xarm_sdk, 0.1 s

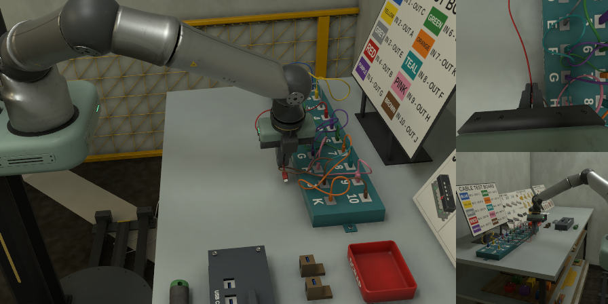R 585 -167 42, -1 30 -95, 100 4 0, 2. Camera 432 -1041 656, 3 83 -55, 100 -7 -5
arm.set_servo_cartesian([585.4, -166.6, 42.0, -180.0, -17.6, 92.0])
arm.set_gripper_position(19)

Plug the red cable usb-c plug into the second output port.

arm.set_servo_cartesian([586.2, -170.3, 47.3, -179.8, -27.1, 92.0])
arm.set_gripper_position(29)
